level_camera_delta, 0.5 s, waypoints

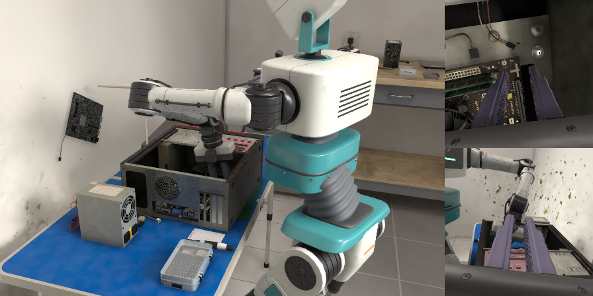R 125 385 1601, -50 0 -87, -87 0 50, 16. L 13 685 1305, 21 97 -7, 92 -22 -32, 31. Base. Camera 739, 0 38 93, 100 -1 0

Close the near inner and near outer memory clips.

R500500500 L493498503500500501501 B500500500
